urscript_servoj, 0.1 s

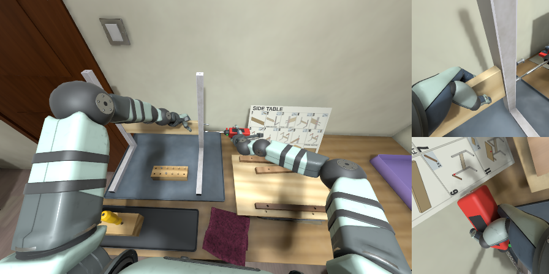R joints 82 31 77 88 16 44 107, 705 -89 165, 97 20 13, 14 -2 -99, 7, tips 16 28 100, 18 51 102, 3 44 101, -10 52 101. L joints 125 9 5 85 -16 -1 10, 663 148 184, 2 -47 -88, -100 -4 0, 9, tips 9 -21 104, 17 -43 104, 4 -43 105, -11 -43 103. Torso joints 707. Base. Head 6 48. Camera 160 26 698, 65 6 -76, 10 -100 1
servoj([1.4270, 0.5366, 1.3441, 1.5314, 0.2776, 0.7656, 1.8737]) # right
rq_move(233) # right
set_thumb([0.016, 0.028, 0.100]) # right
set_index([0.018, 0.051, 0.102]) # right
set_middle([0.003, 0.044, 0.101]) # right
set_ring([-0.010, 0.052, 0.101]) # right
servoj([2.1865, 0.1604, 0.0810, 1.4852, -0.2811, -0.0225, 0.1663]) # left
rq_move(226) # left
set_thumb([0.009, -0.021, 0.104]) # left
set_index([0.017, -0.043, 0.104]) # left
set_middle([0.004, -0.043, 0.105]) # left
set_ring([-0.011, -0.043, 0.103]) # left
set_torso([0.707])
set_base([0.000, 0.000, 0.0000])
set_head([0.0968, 0.8346])

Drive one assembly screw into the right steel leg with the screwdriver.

servoj([1.4258, 0.5246, 1.3506, 1.5264, 0.2914, 0.7705, 1.8806]) # right
rq_move(255) # right
set_thumb([0.020, 0.062, 0.081]) # right
set_index([0.017, 0.028, 0.092]) # right
set_middle([0.004, 0.038, 0.098]) # right
set_ring([-0.010, 0.048, 0.100]) # right
servoj([2.1867, 0.1627, 0.0809, 1.4842, -0.2842, -0.0257, 0.1651]) # left
rq_move(255) # left
set_thumb([0.016, -0.070, 0.073]) # left
set_index([0.015, -0.017, 0.087]) # left
set_middle([0.004, -0.024, 0.092]) # left
set_ring([-0.009, -0.035, 0.099]) # left
set_base([0.000, 0.000, -0.0003])
